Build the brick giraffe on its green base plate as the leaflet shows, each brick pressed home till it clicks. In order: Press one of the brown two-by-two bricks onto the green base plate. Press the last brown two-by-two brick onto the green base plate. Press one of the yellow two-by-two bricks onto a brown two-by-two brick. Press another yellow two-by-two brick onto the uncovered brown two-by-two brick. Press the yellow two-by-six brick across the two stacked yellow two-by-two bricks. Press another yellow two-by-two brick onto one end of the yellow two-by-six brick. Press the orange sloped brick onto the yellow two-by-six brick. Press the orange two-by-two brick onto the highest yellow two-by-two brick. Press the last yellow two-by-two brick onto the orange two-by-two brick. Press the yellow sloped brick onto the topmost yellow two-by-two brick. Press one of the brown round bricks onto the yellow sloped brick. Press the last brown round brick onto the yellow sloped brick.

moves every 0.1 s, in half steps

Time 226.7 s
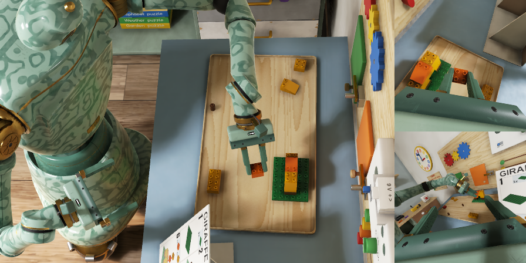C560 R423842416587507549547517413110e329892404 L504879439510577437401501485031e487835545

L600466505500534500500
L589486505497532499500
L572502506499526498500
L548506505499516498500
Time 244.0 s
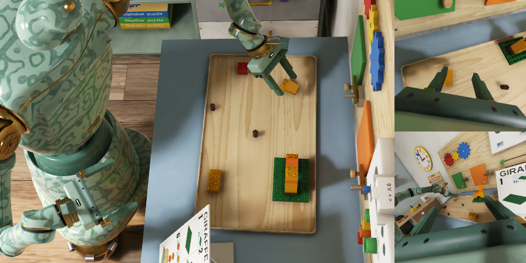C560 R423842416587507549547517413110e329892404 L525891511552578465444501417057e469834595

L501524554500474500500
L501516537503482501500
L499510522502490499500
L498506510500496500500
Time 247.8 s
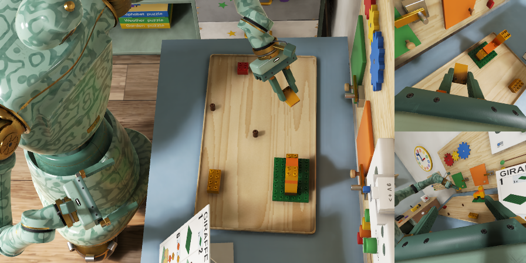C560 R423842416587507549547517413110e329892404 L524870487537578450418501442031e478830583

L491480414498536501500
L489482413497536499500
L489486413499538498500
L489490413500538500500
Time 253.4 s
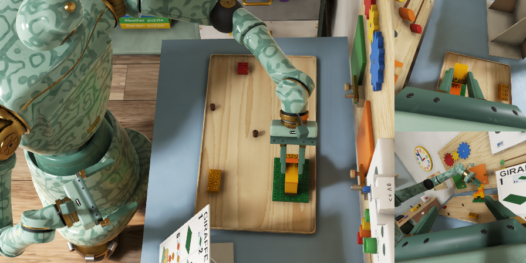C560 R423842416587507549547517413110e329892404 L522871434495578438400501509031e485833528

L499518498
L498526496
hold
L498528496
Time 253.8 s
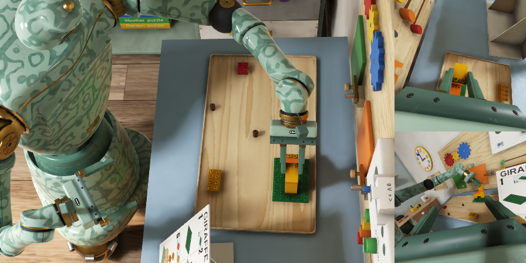C560 R422842416587507549547517413110e329892404 L522871434495577437400501509031e485833528

hold
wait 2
L499512498
L500498500
L504494500
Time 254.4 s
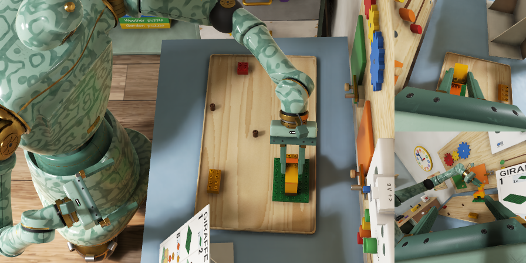C560 R423843416587507549547517413110e329892404 L522871434495578437400501509031e485833528

L507494501
L504494500
hold
hold
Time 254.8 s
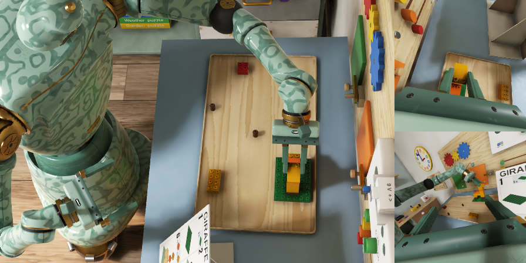C560 R423842416587507549547517413110e329892404 L524871433495578438400501509031e485832527

hold
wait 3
L494500502
L490504502
L491510499
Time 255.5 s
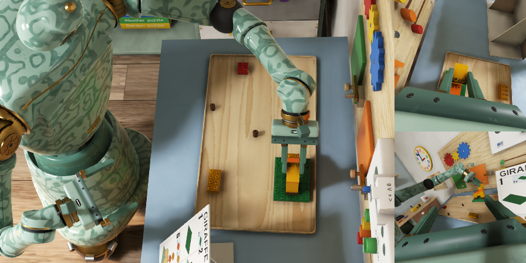C560 R423842416587507549547517413110e329892404 L523871434495578438400501509031e485832528

L494516496
hold
hold
hold
hold
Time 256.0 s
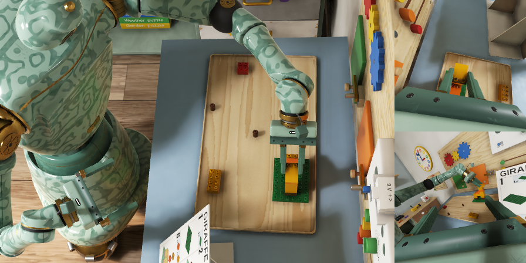C560 R423842416587507549547517413110e329892404 L522871434495578437400501509031e485833528

L498508501
L499500503501500502517
hold
L500498500500500500500
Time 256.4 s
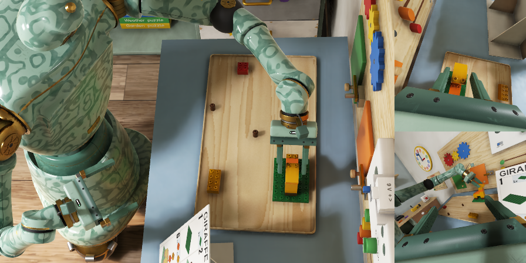C560 R423842416587507549547517413110e329892404 L522872434495578438400501509048e485833528

hold
hold
hold
L499480503
L496464506
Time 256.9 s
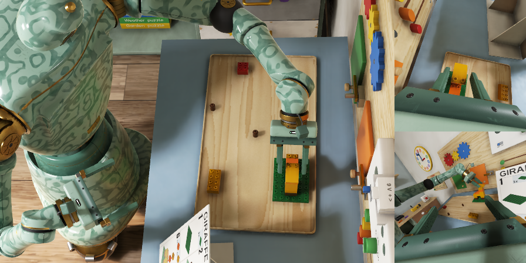C560 R423842416587507549547517413110e329892404 L522871434495578438400501509048e485832528

L487470530
L473492559500500500497
L467514580500498500500
L463530586501496502500
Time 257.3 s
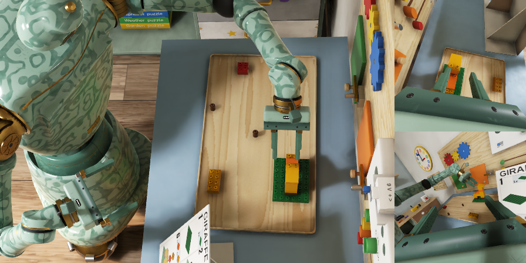C560 R423842416587507549547517413110e329892404 L518868444496578437400502508045e487832542

L462542584501494502500
L462546584501494502500
L463548581500494500500
L464550579500494500497
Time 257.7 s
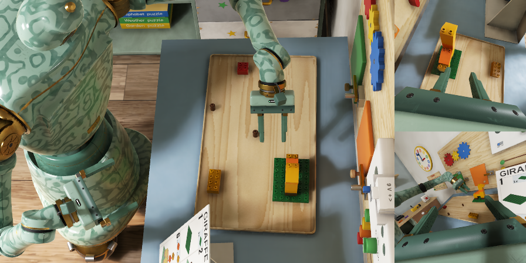C560 R423842416587507549547517413110e329892404 L511877461499578438400501503045e485836562

L464554579501494502500
L465554576501494502500
L471550565500494500500
L476542552500494500500
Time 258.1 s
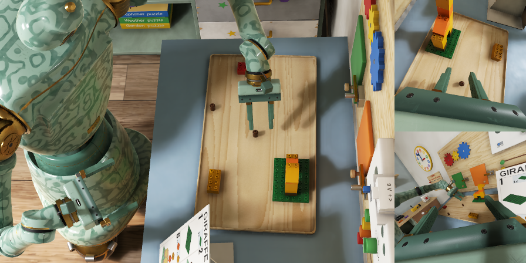C560 R423842416587507549547517413110e329892404 L505888476502578438400501498042e479839578

L484530533
L491518519
L495508509
hold
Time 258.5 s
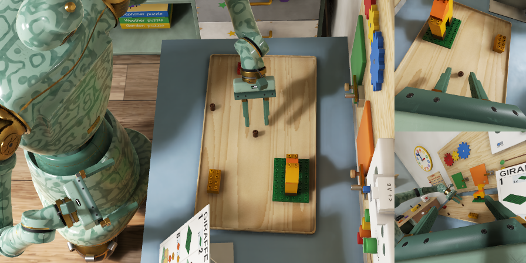C560 R423842416587507549547517413110e329892404 L503893481503578438400501497042e477840582

hold
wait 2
L498504494500500500495
L495510489498500501489
L494520485
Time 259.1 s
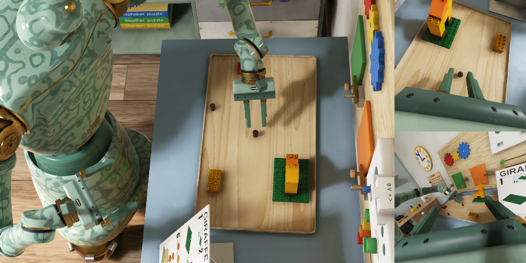C560 R423842416587507549547517413110e329892404 L502894480503578438400501497031e477841581

L494526487500500500500
L494530492
L497526497e501504493
L498518501
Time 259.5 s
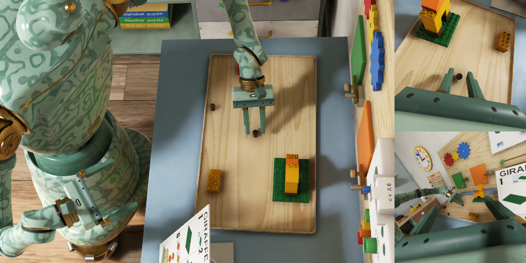C560 R423842416587507549547517413110e329892404 L501900478503578438400501497031e478843579

L498510501
L498506501
L500502500
hold
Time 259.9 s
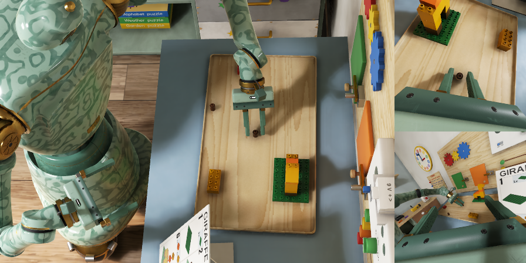C560 R423842416587507549547517413110e329892404 L501902478503578438400501497031e478843579

L498498501500500500469
hold
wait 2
L500500500
hold
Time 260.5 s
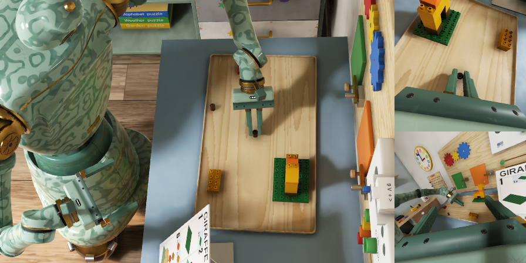C560 R423842416587507549547517413110e329892404 L501902478503578438400501497014e478843579

hold
hold
L500480500
L500456500
L502430495
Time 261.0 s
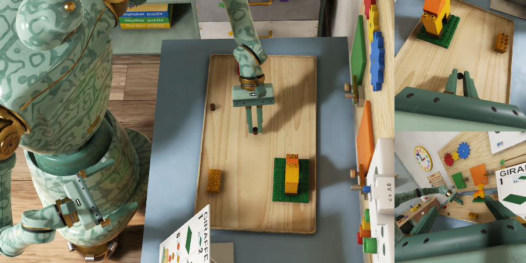C560 R423842416587507549547517413110e329892404 L501896478503578438400501497014e478842579

L506412489500502500500
L513402479500504500500
L517402469500506500500
L524408455500508500500
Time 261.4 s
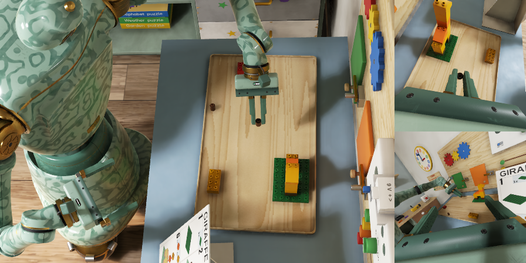C560 R423842416587507549547517413110e329892404 L504876473501578438400501500014e480836576

L532416443500508500500
L537430430500506500500
L541446419500506500500
L545464413499506498500
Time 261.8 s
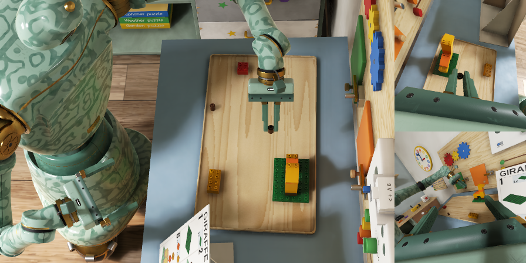C560 R423842416587507548547517413110e329892404 L512863457496578438400500505014e486831560

L548478410499506498500
L544494420499504498500
L534504437501504497500
L522508460
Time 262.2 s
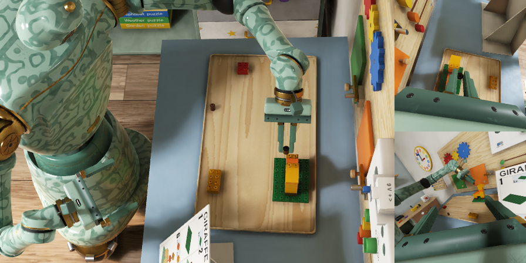C560 R423842416587508548547517413110e329892404 L520861442494578438400500510014e487828540

L512508477499500498500
hold
L502502499
hold
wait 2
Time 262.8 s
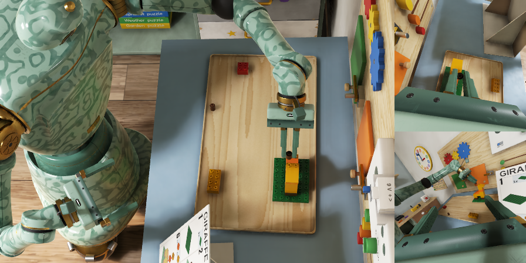C560 R423842416587507549547517413110e329892404 L521862440495578438400501509014e486829536

hold
hold
L508500492
L514502483
L515502478
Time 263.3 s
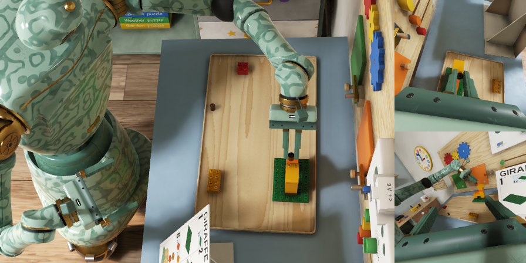C560 R423842416587507549547517413110e329892404 L522862439494578438400500510014e486829533

L514504483
L510504489
L508504492
L502504495
